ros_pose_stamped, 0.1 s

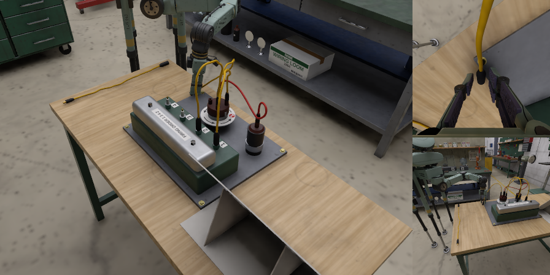R 653 133 37, 3 -14 -99, 100 -5 4, 32. Base. Camera 1867 -32 864, -73 13 -67, 17 99 1
pose: {position: {x: 0.6532, y: 0.1331, z: 0.0367}, orientation: {x: 0.724, y: 0.686, z: -0.035, w: 0.062}}
gripper: {position: 0.0319}
base: {forward: 0.0000, left: 0.0000, turn_left: 0.000}

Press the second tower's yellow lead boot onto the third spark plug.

pose: {position: {x: 0.6532, y: 0.1331, z: 0.0368}, orientation: {x: 0.724, y: 0.686, z: -0.035, w: 0.062}}
gripper: {position: 0.0000}
base: {forward: 0.0000, left: 0.0002, turn_left: 0.000}
